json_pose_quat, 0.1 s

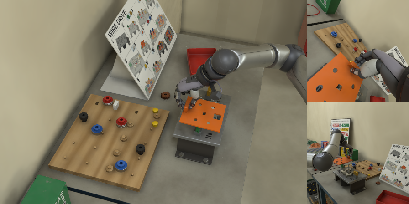R 425 -364 185, -3 2 -100, 90 -44 -4, 7, tips 13 29 104, 20 49 105, 5 49 105, -8 36 47. Base. Camera 672 505 1075, -12 -71 -70, -99 16 1
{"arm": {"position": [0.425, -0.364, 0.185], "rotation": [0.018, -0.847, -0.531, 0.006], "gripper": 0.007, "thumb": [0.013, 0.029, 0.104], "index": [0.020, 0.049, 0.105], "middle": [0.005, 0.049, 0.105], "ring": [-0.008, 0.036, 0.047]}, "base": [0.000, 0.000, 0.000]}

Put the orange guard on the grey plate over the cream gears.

{"arm": {"position": [0.410, -0.417, 0.191], "rotation": [0.023, -0.847, -0.531, 0.013], "gripper": 0.000, "thumb": [0.014, 0.043, 0.099], "index": [0.019, 0.042, 0.102], "middle": [0.005, 0.042, 0.102]}}
